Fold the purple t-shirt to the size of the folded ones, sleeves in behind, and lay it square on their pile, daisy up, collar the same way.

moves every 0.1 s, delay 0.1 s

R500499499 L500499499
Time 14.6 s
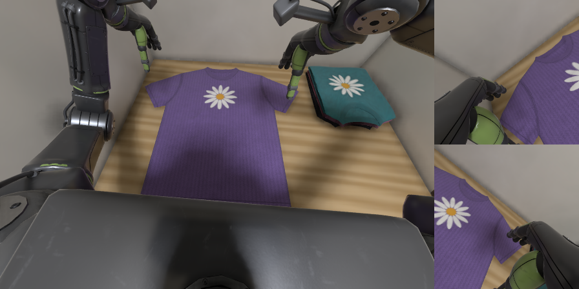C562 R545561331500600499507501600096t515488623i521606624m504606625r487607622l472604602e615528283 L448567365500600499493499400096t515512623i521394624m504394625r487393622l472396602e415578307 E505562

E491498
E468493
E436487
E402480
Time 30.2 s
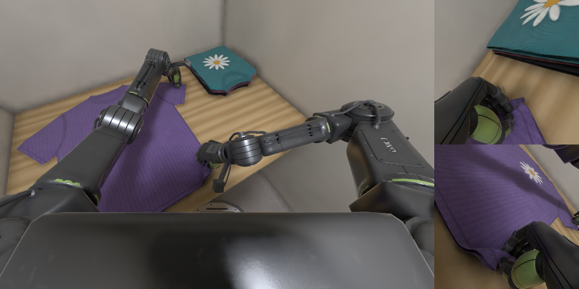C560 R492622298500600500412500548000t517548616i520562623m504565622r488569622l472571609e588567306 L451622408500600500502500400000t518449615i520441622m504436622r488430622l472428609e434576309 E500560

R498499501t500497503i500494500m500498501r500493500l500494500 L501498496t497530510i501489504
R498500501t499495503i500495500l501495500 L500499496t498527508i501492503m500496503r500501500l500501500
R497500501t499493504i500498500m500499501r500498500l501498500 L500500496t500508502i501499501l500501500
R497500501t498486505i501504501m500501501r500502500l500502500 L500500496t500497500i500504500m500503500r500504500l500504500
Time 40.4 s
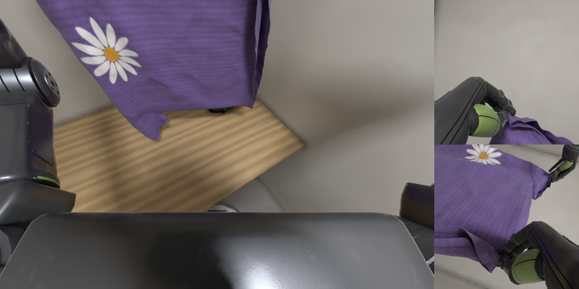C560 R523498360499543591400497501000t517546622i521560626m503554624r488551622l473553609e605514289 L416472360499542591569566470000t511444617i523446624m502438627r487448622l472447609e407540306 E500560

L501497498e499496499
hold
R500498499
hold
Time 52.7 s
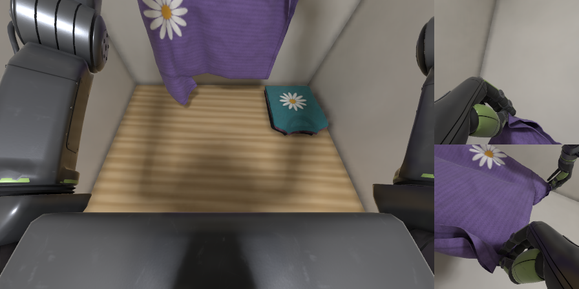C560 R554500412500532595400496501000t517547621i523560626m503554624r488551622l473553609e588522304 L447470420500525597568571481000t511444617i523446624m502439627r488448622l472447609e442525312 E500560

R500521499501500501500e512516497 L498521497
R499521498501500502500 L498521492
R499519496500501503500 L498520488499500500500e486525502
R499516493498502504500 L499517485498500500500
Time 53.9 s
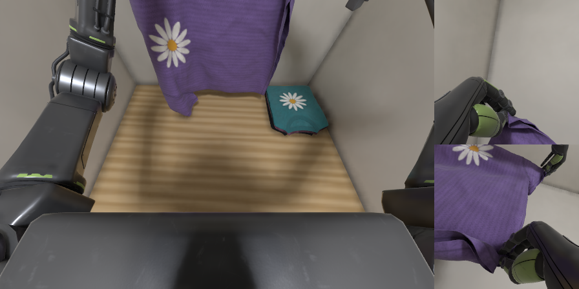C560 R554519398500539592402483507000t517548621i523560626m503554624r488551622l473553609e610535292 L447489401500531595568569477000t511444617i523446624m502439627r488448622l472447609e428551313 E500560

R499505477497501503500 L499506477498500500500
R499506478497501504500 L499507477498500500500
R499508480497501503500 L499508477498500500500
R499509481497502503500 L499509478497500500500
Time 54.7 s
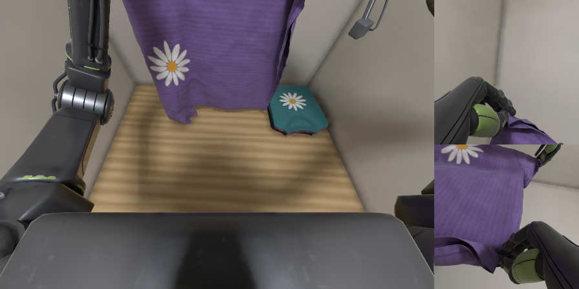C560 R554527381500546589404475513000t517548621i523560626m503554624r488551622l473553609e620538280 L447497382500538593568568472000t511444617i523446624m502439627r488448622l472447609e423559311 E500560

R499511481496501502500 L499511479497500501500e492508496
R499512481496501503500 L499512480497500500500
R499511481497501503500 L499512480497500500500
R499512481497501502500 L499512480497500500500
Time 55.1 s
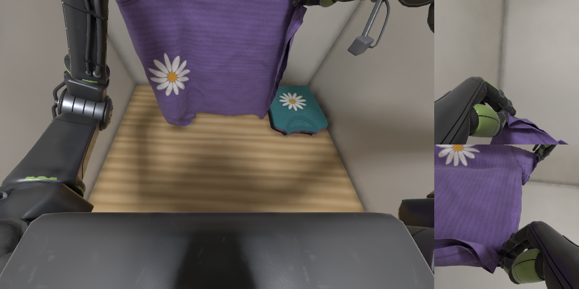C560 R554533373500551586405473516000t517548621i523560626m503554624r488551622l473553609e624540275 L447503374500541591568567470000t511444617i523446624m502439627r488448622l472447609e421563309 E500560

R499512482497502502500 L499512480497500500500
R499512482497502502500 L498513480497500500500
R498511484497501502500 L498511482
R498510486497501502500 L499510485498500500500
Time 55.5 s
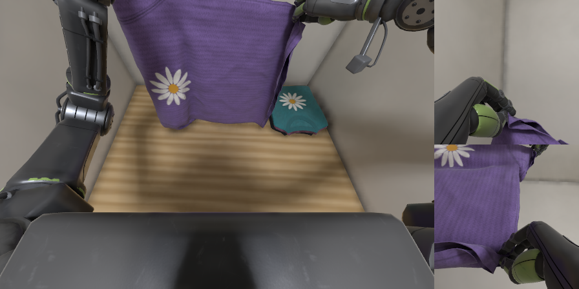C560 R554539365500555584407470520000t517548621i523560626m503554624r488551622l473553609e627541269 L447509366500545589568565467000t511444617i523446624m502439627r488448622l472447609e419567308 E500560

R499508489 L499507489
R499505492498500501500 L499505492
L499502495499499500500
R499499498
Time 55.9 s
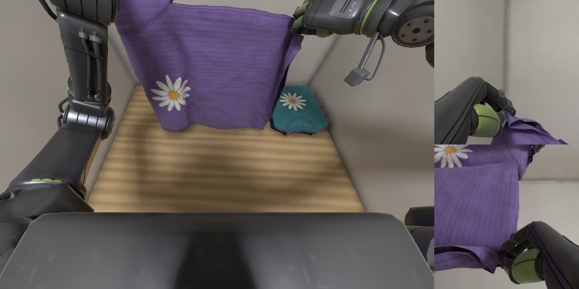C560 R554542362500557582407469521000t517548621i523560626m503554624r488551622l473553609e628542267 L447513362500546589568565466000t511444617i523446624m502439627r488448622l472447609e419569307 E500560

hold
hold
hold
hold
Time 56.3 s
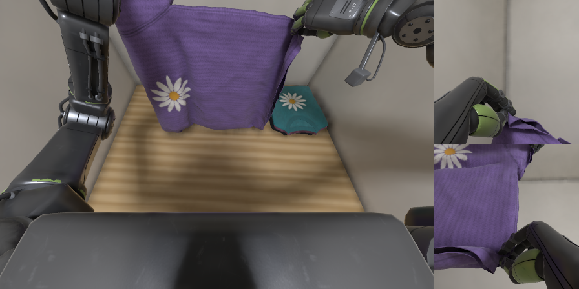C560 R554542362500558582407469521000t517548621i523560626m503554624r488551622l473553609e628542267 L447513361500547588568565466000t511444617i523446624m502439627r488448622l472447609e419568308 E500560

hold
hold
R499499500
hold
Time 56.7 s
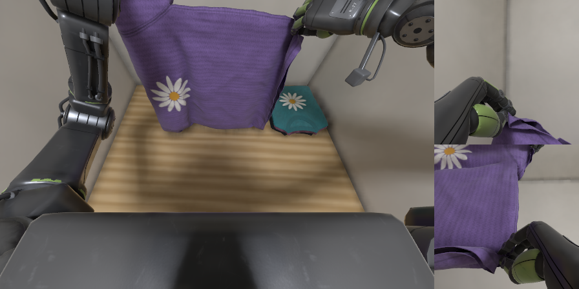C560 R554542362500558582407469521000t517548621i523560626m503554624r488551622l473553609e628542267 L447513361500547588568565466000t511444617i523446624m502439627r488448622l472447609e419568308 E500560

R499499499
hold
hold
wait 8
R499498500 L499499500 B499500500
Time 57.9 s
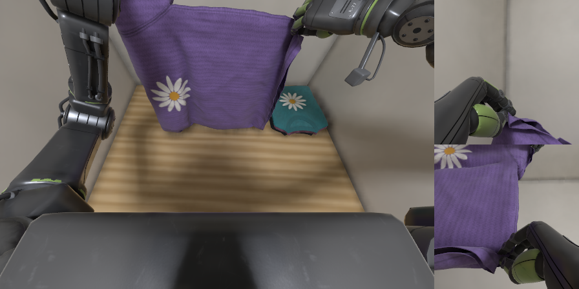C560 R554543362500558582407469521000t517548621i523560626m503554624r488551622l473553609e628542267 L447513361500547588568565466000t511444617i523446624m502439627r488448622l472447609e419568308 E500560

R500498501 L499499501 B498501500
R500498502 L499499501e497498500 B496501500
R500498502e499498502 L499499502 B495501500
R500498503e498498504 L500498504 B494502500
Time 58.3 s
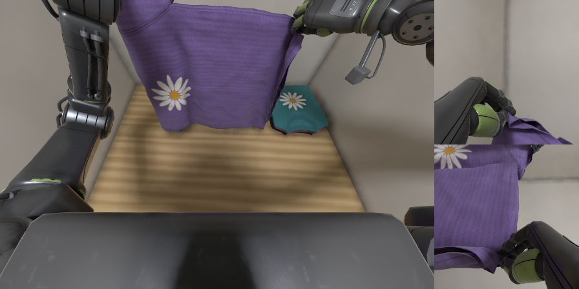C560 R554542363500558582407469521000t517548621i523560626m503554624r488551622l473553609e627541267 L447513363500547588568565466000t511444617i523446624m502439627r488448622l472447609e419568307 E500560

R501498506e498499505 L501498505 B493503500
R501500508e498499505 L501499507 B492503500
R501499508 L501499509 B490502499
R502498509 L501499509 B489503499
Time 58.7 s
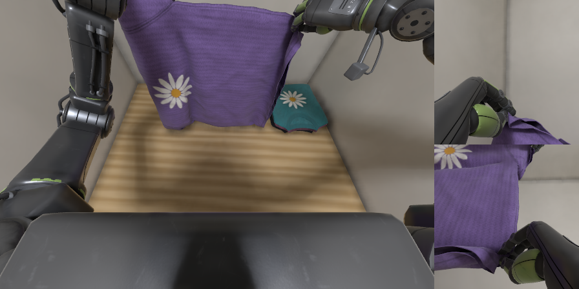C560 R555542367500558582407469521000t517548621i523560626m503554624r488551622l473553609e627541269 L448512367500547588568565466000t511444617i523446624m502439627r488448622l472447609e420567308 E500560

R503498509 L502499509 B489503500
R503498510 L502498509 B488504500
R502499512 L502499512 B487504500
R502499513 L502499512 B486504500
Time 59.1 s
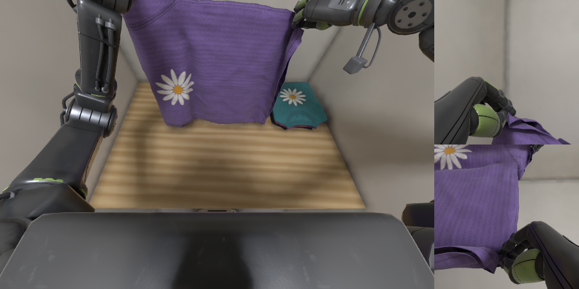C560 R557542372500558582407469521000t517548621i523560626m503554624r488551622l473553609e625541272 L450512372500547588568565466000t511444617i523446624m502439627r488448622l472447609e421567309 E500560

R502498513 L502499512 B485504500
R504498513 L503498513 B485504499
R504499513 L503498513 B485505499
R503499514 L503499513 B484505500
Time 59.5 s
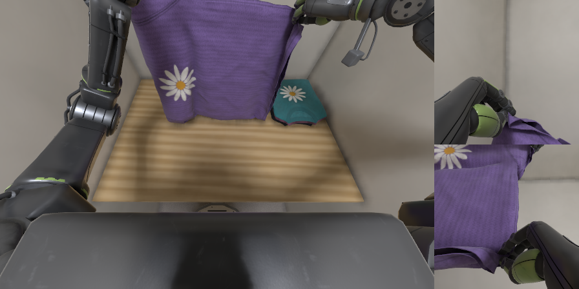C560 R559542379499558582407469521000t517548621i523560626m503554624r488551622l473553609e623541276 L451512378499547588568565466000t511444617i523446624m502439627r488448622l472447609e424566310 E500560

R503499515 L502500515 B484505500
R503498513 L502499514 B484504499
R504498514 L503498514e503495502 B484504499
R504499514 L504498513 B484505500
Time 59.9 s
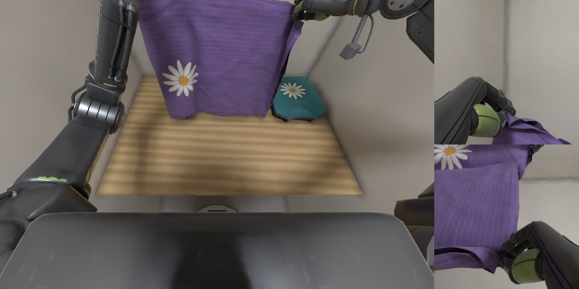C560 R560542385500558582407469521000t517548621i523560626m503554624r488551622l473553609e621542280 L453513384500547588568565466000t511444617i523446624m502439627r488448622l472447609e426566311 E500560

R504498514 L503498513 B485505500
R502499514 L502500514 B485505500
R502499513 L501500513 B485504500
R503499512 L502499512 B485504499
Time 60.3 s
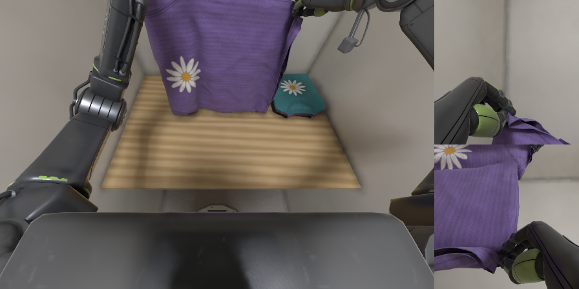C560 R562543392500558582407469521000t517548621i523560626m503554624r488551622l473553609e617543285 L455513392499547588568565466000t511444617i523446624m502439627r488448622l472447609e429563311 E500560

R504498511 L503498511 B486504499
R503498511 L503498510 B487504500
R502498511 L501499510 B488503500
R501499510 L500499510 B489503500
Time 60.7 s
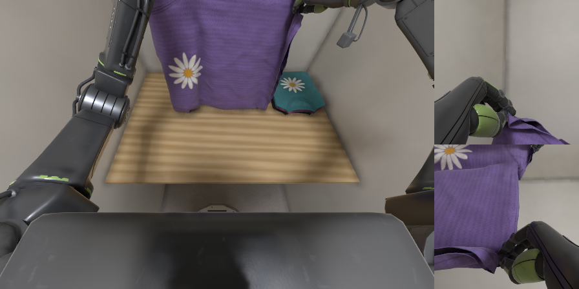C560 R564542398500557582407469521000t517548621i523560626m503554624r488551622l473553609e614543289 L457513397499547588568565466000t511444617i523446624m502439627r488448622l472447609e431562312 E500560

R502499508 L501499508 B490503500
R501499507 L501498507 B491503500
R501498506 L501498506 B492502499
R501498505 L500498504 B493502500
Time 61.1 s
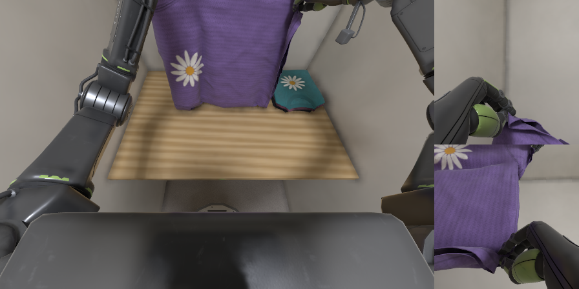C560 R565542402500557582407469521000t517548621i523560626m503554624r488551622l473553609e612543291 L458512401499547588568565466000t511444617i523446624m502439627r488448622l472447609e433560313 E500560

R501498504 L500499503 B495502500
R500498503 L499499503 B496501500
R499498502 L499499502 B497501500
Re498496502
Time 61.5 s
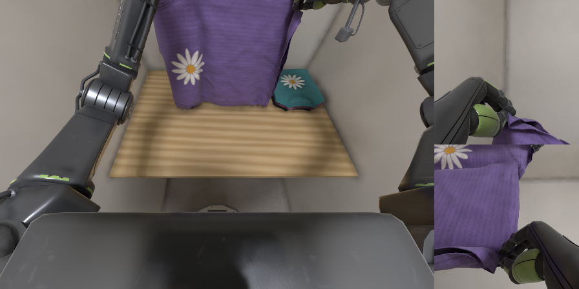C560 R566542404500557582407469521000t517548621i523560626m503554624r488551622l473553609e610544293 L458513403499547588568565466000t511444617i523446624m502439627r488448622l472447609e434559313 E500560

hold
hold
L498500499
hold
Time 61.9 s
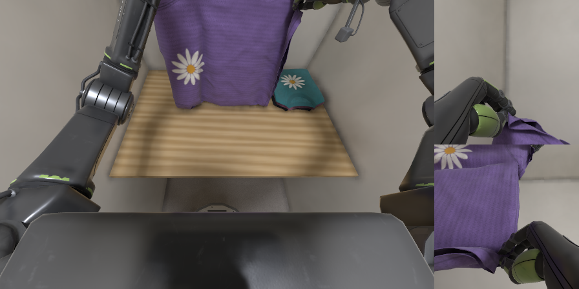C560 R566543404500557582407469521000t517548621i523560626m503554624r488551622l473553609e610543292 L458513403499547588568565466000t511444617i523446624m502439627r488448622l472447609e434560313 E500560

hold
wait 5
R498501496 L499501496
R498504493499500500500 L499504493
R499507490498500499500 L498507490499500500500
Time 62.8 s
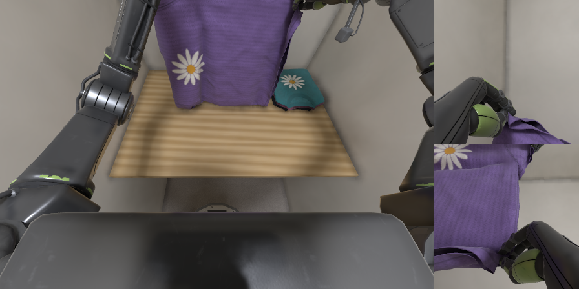C560 R565543403500558582407469521000t517548621i523560626m503554624r488551622l473553609e611543291 L458514402499547588568565466000t511444617i523446624m502439627r488448622l472447609e434561313 E500560

R499509487498499499500 L498509487498500500500e492505498
R499512485497499499500 L498512484497500500500e490506497
R499514483496499499500 L498515483497500500500
R498514483496499499500 L498515483497500500500
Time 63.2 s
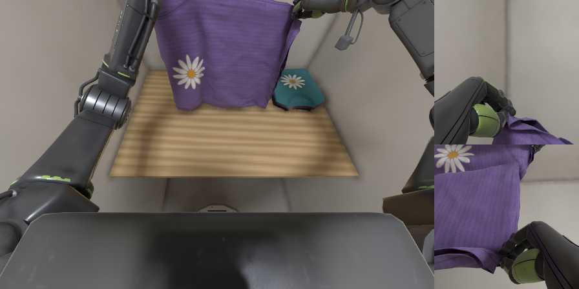C560 R566549398500561579407471522000t517548621i523560626m503554624r488551622l473553609e615544288 L458519397500549587568564464000t511444617i523446624m502439627r488448622l472447609e430565311 E500560

R499515483496499499500 L499515483497500500500
R498515483497499499500 L499514483497500500500
R499514482497500499500 L498515483497499500500
R498514482496500500500 L498515482497499500500
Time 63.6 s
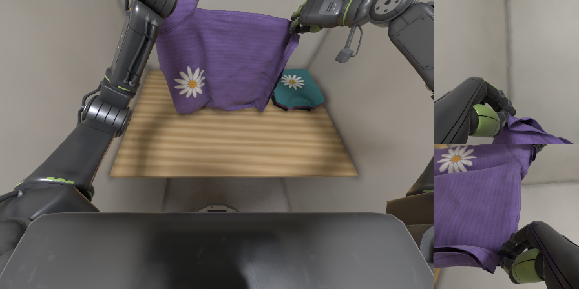C560 R565556391500565576406474522000t517548621i523560626m503554624r488551622l473553609e619546283 L458526390500553585568562461000t511444617i523446624m502439627r488448622l472447609e428571309 E500560

R498515483496499499500 L499515482497500500500
R499515483496499499500 L499515483497500500500
R499515483496499499500 L499515483497500500500e494509495
R499515483496499499500 L499515483497500500500
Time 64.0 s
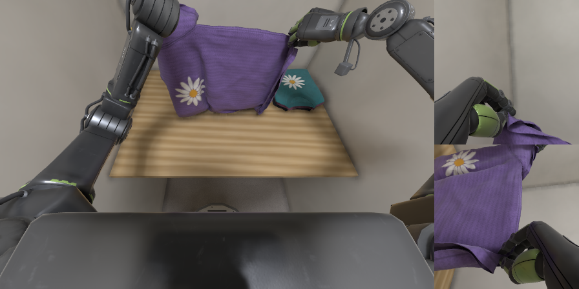C560 R565563384500569572406476523000t517548621i523560626m503554624r488551622l473553609e622548278 L458533383499557582568561459000t511444617i523446624m502439627r488448622l472447609e426576307 E500560

R498514483497499499500 L498515483497500500500
R499514483497499499500e505498492 L499515483497500500500
R499515483496499499500e505498491 L499515482496500500500
R499514483496500500500 L499515482496500500500
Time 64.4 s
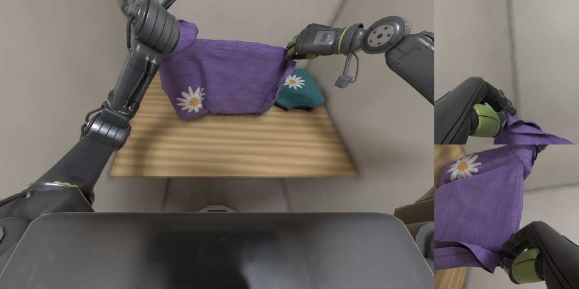C560 R566570377500573568405479522000t517548621i523560626m503554624r488551622l473553609e624547274 L458540376499560580568559456000t511444617i523446624m502439627r488448622l472447609e424580304 E500560

R499514483497500500500 L499515483496500500500
R499514483497500500500 L499515483496501501500
R499514483497500500500 L498515483495501501500
R498515483497500500500 L498515483495501501500
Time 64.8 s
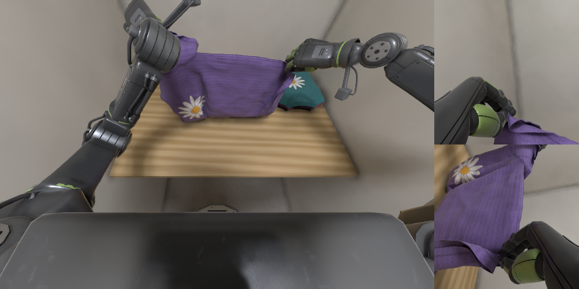C560 R565577369500576565405480523000t517548621i523560626m503554624r488551622l473553609e627548269 L458547368500565576567556452000t511444617i523446624m502439627r488448622l472447609e423585301 E500560

R499514483497500500500 L499515483496501501500
R499514483497499500500 L499515483496501501500e495506493
R499515483497500500500 L499514483495501501500e495505494
R499515483497500500500 L499515483495500501500e497506494
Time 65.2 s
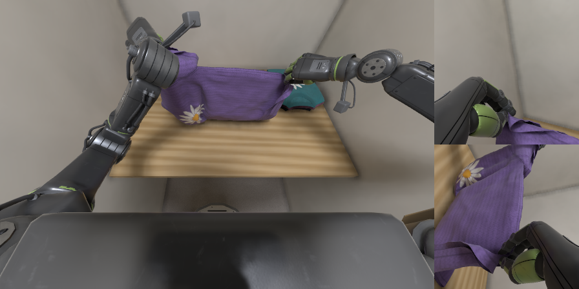C560 R565584362499579561405481524000t517548621i523560626m503554624r488551622l473553609e629549264 L458555361500570572566554448000t511444617i523446624m502439627r488448622l472447609e421588298 E500560

R499515482496500499500 L499516483495500501500
R499513483496500499500 L499514483496501501500
R499514483497500500500 L499515484496501501500e505516490
R498515483497500500500 L499515484496501501500e515523487
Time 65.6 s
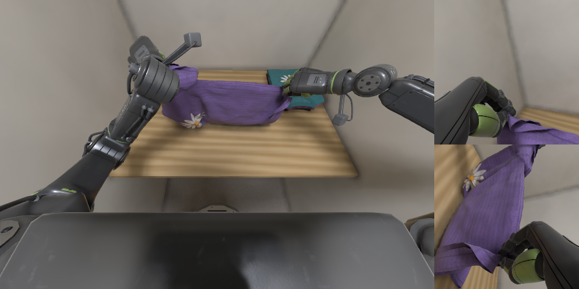C560 R566591355500582557405483525000t517548621i523560626m503554624r488551622l473553609e630550260 L458562354500574567564551443000t511444617i523446624m502439627r488448622l472447609e421593294 E500560

R499514483497500500500 L499515483495501501500e518525484
R499513483497500500500 L499515483495501501500e517523483
R499514483497500500500 L499515483495501501500e515520483
R499513485497500500500 L499514485496500501500e512517485
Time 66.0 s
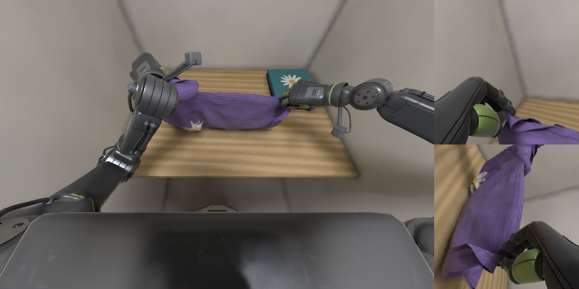C560 R565598348500585553405484526000t517548621i523560626m503554624r488551622l473553609e631550256 L458569347500579561563548439000t511444617i523446624m502439627r488448622l472447609e428604287 E500560

R499510487498500500500 L499511487497500501500e510513487
R499508490498500500500 L499508490498500500500e507510490
R499505493 L499505493498500500500e504507494
R499502496 L499503496
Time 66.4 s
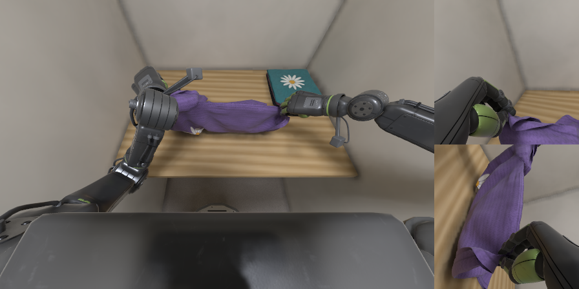C560 R566603343500586550405484526000t517548621i523560626m503554624r488551622l473553609e632550254 L458574342500581558563545437000t511444617i523446624m502439627r488448622l472447609e431608283 E500560

L499500498
hold
hold
hold
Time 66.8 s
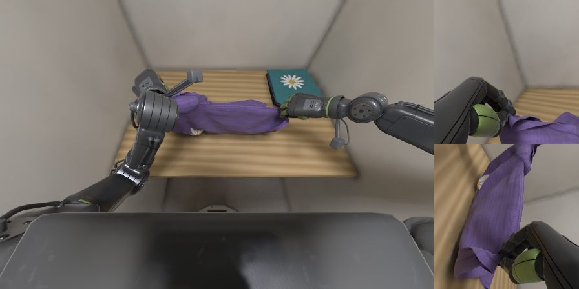C560 R566604343500586550405484526000t517548621i523560626m503554624r488551622l473553609e632550254 L458575342499582557562545436000t511444617i523446624m502439627r488448622l472447609e431608283 E500560

hold
L499499499
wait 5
L499499500
R499499500 L499499501 B499500500
R499499502 L499499502 B497500500
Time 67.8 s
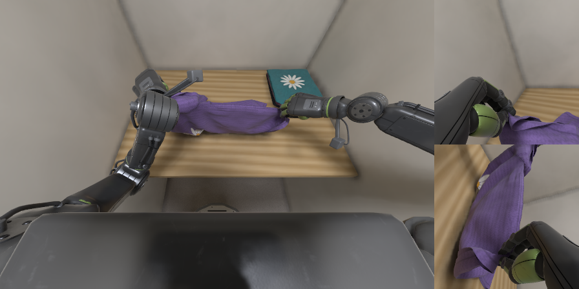C560 R566604343500586550405484526000t517548621i523560626m503554624r488551622l473553609e632550254 L458575342499582557562545436000t511444617i523446624m502439627r488448622l472447609e431608283 E500560

R499498503 L499499503 B495500500
R499498504 L498498504 B493500500
R499498507 L498498506 B492500500
R499499509 L499499508 B490500500
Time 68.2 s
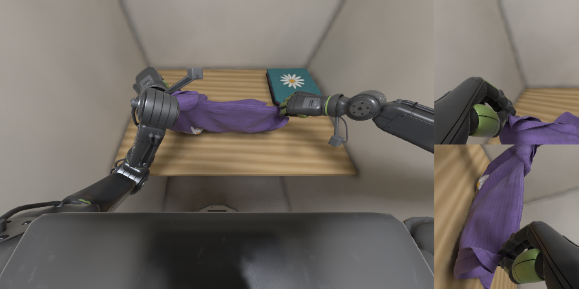C560 R566604345500586550405484526000t517548621i523560626m503554624r488551622l473553609e631550256 L458575345499582557562545436000t511444617i523446624m502439627r488448622l472447609e431608283 E500560

R499499511 L499499511 B489500500
R499498511 L499499512 B487500501
R499498512 L499499512 B486500501
R499498513 L499499513 B485500500
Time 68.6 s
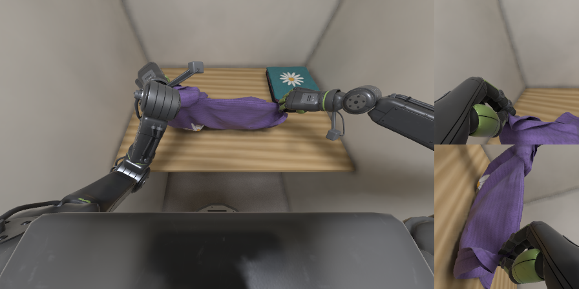C560 R565604351500587550405484526000t517548621i523560626m503554624r488551622l473553609e630552260 L458575350499582557562545436000t511444617i523446624m502439627r488448622l472447609e432607284 E500560

R500498514 L499499513 B485500500
R499498514 L498499514 B485500500
R499499515 L498499515 B484500500
R499499515 L499499515 B484500500
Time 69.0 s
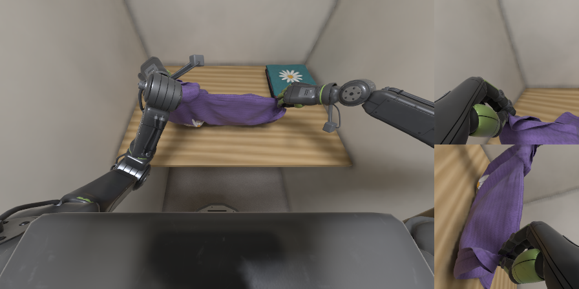C560 R566604358500586550405485526000t517548621i523560626m503554624r488551622l473553609e628553266 L458575357499582557562545436000t511444617i523446624m502439627r488448622l472447609e433606286 E500560

R499498514 L499498514 B484500501
R499498514 L499498514e498495506 B484500501
R499498513 L498499513 B485500500
R499499512 L498499512 B486500500
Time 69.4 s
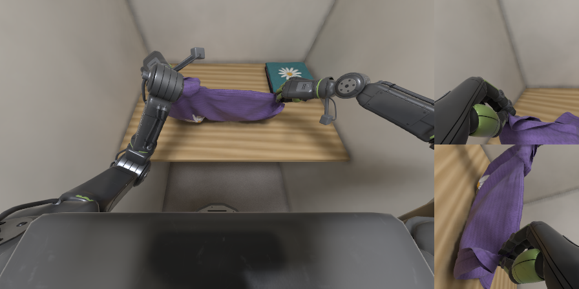C560 R565604364500586550405484526000t517548621i523560626m503554624r488551622l473553609e625555271 L458575364499582557562545436000t511444617i523446624m502439627r488448622l472447609e433603289 E500560

R500499511 L499499511500501499500 B488500500
R499499511 L499499511 B489500500
R499498510 L499499510 B490500500
R499498507 L499499507 B491500500
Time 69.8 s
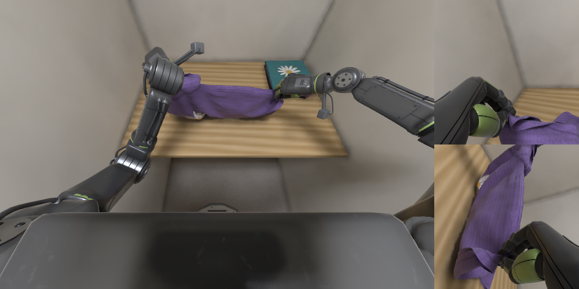C560 R565604369500586550405484526000t517548621i523560626m503554624r488551622l473553609e623556275 L458575369500582557562545435000t511444617i523446624m502439627r488448622l472447609e433602290 E500560

R499498505 L499498504 B493500500
R499498503 L499498503 B495500500
R499499502 L499499503 B496500500
hold
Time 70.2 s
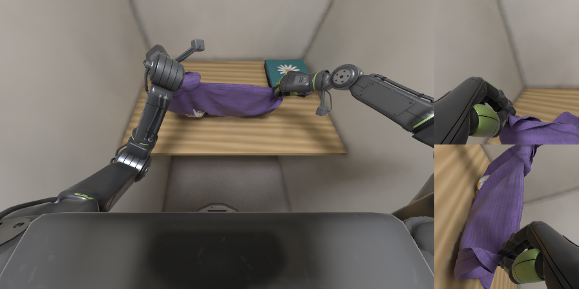C560 R566604372500586550405485526000t517548621i523560626m503554624r488551622l473553609e622556276 L458575371500582557562545435000t511444617i523446624m502439627r488448622l472447609e434601291 E500560

hold
R499499499
hold
hold
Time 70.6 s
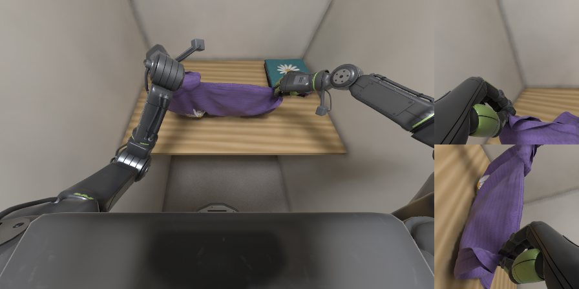C560 R566604372500586550405485526000t517548621i523560626m503554624r488551622l473553609e622556276 L458575371500582557562545435000t511444617i523446624m502439627r488448622l472447609e434601291 E500560

hold
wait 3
R499501497 L499502497
R499504494499500500500 L499505494499500500500
R499507491 L499508490
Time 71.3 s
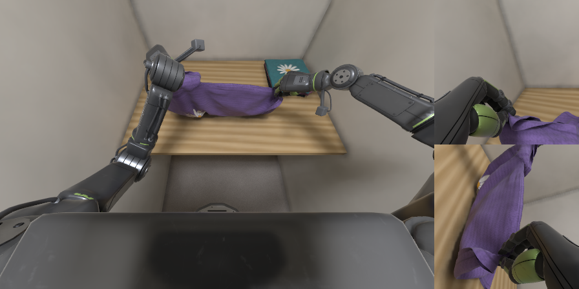C560 R566604371500586550405485526000t517548621i523560626m503554624r488551622l473553609e622556276 L458576371500582557562545435000t511444617i523446624m502439627r488448622l472447609e434602290 E500560

R499510488498500500500 L499511488498501501500
R499512485498500500500 L499514485497501501500
R500513484498500500500 L499515483497501500500
R500514483497500500500 L499516483497500500500
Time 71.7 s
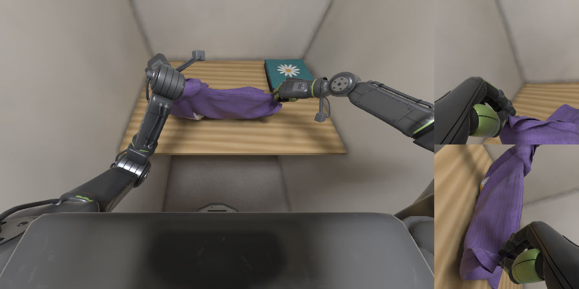C560 R566610366500588548405485527000t517548621i523560626m503554623r488551622l473553609e624557272 L459581365500584554561543433000t511444617i523446624m502439627r488448622l472447609e432606285 E500560

R499514483497500500500 L499516483497500501500
R499514483497500500500 L499515483497501501500
R499514482497500500500 L499515482497501500500
R499514482497500500500 L499515482497501500500
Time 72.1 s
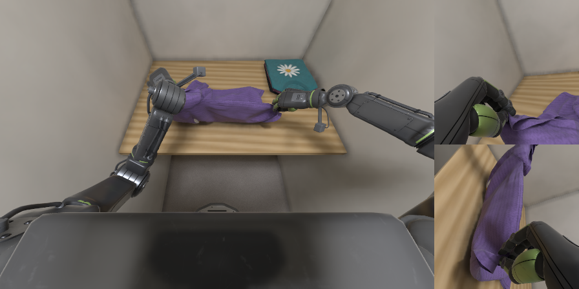C560 R566616360500590544405486527000t517548621i523560626m503554623r488551622l473553609e625558270 L458588359500586551560541431000t511444617i523446624m502439627r488448622l472447609e431610280 E500560

R500514482 L499515482497501501500e493507487
R499514482498500499500 L499515482497501501500e492506487
R499514482497500499500 L499515481497500500500
R499513481 L499515481497500500500
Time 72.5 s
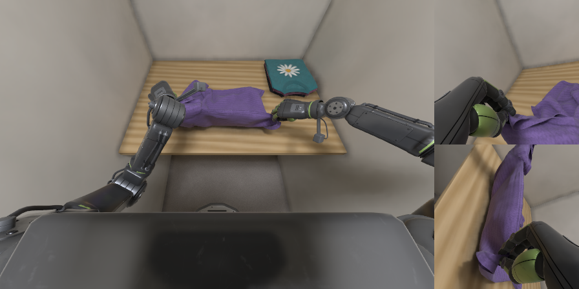C560 R566623351500591541405488528000t517548621i523560626m503554623r488551622l473553609e627559266 L459596351500588547559538428000t511444617i523446624m502439627r488448622l472447609e428614272 E500560

R499513480498500500500 L499514481497501501500
R499513481498500500500 L499513481497501501500
R499513481498500500500 L499513481496501500500
R499513481498500500500 L499513480496501500500
